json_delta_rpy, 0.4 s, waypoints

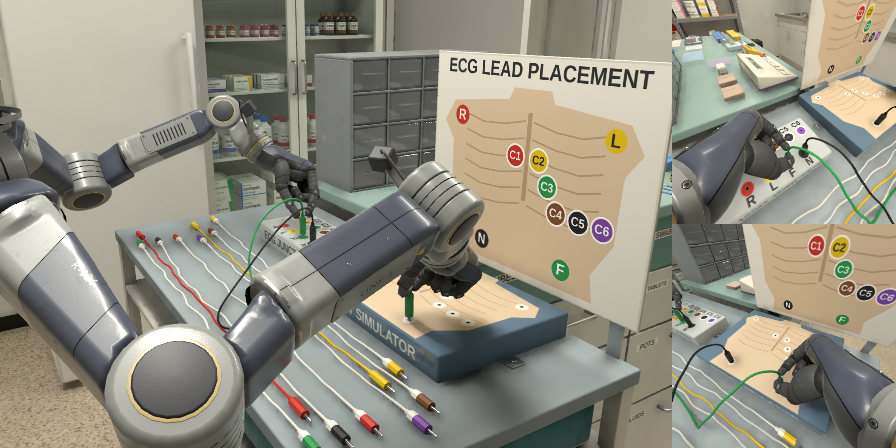R 571 -247 91, -10 57 -82, 98 18 0, 0, tips 15 35 124, 16 58 126, 7 44 74, -10 40 65, -21 39 60. L 605 134 91, -14 -55 -82, -97 24 0, 0, tips 15 -36 124, 16 -59 125, 6 -44 74, -10 -40 66, -21 -39 59. Base. Camera 108 -844 422, 48 82 -31, 86 -51 -1

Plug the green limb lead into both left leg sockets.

{"right": {"position": {"x": 0.0, "y": 0.0, "z": -2.0}, "thumb": {"thumb_x": 0.6, "thumb_y": 4.0, "thumb_z": -0.5}, "index": {"index_x": 0.5, "index_y": -4.4, "index_z": -1.5}, "middle": {"middle_x": 0.0, "middle_y": -0.5, "middle_z": -0.4}, "ring": {"ring_x": -0.1, "ring_y": -0.1, "ring_z": 0.3}, "little": {"little_x": 0.4, "little_y": 0.5, "little_z": -0.6}}, "left": {"position": {"x": 1.7, "y": -1.0, "z": -2.0}, "thumb": {"thumb_x": 0.5, "thumb_y": -4.7, "thumb_z": -1.0}, "index": {"index_x": 0.5, "index_y": 5.7, "index_z": -1.0}, "middle": {"middle_x": -0.1, "middle_y": 0.0, "middle_z": -0.3}, "ring": {"ring_x": 0.0, "ring_y": 0.0, "ring_z": 0.1}, "little": {"little_x": 0.4, "little_y": 0.3, "little_z": -0.6}}, "base": {"forward": -0.2, "left": -0.1, "turn_left": 0.0}}
